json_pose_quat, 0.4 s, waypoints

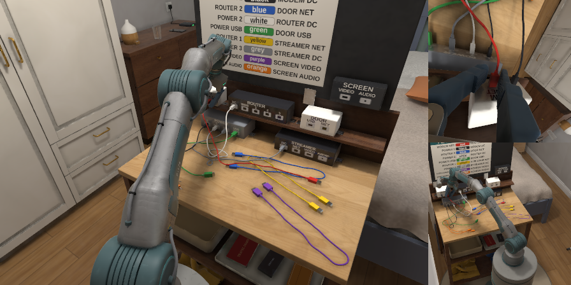R 777 221 135, 13 33 -94, 13 93 34, 23. Base. Camera -169 -275 645, 74 37 -56, 41 -91 -5
{"arm": {"position": [0.777, 0.221, 0.135], "rotation": [0.052, 0.076, 0.981, 0.171], "gripper": 0.023}, "base": [0.000, 0.000, 0.000]}

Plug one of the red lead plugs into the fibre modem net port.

{"arm": {"position": [0.740, 0.214, 0.163], "rotation": [0.054, 0.075, 0.983, 0.161]}}
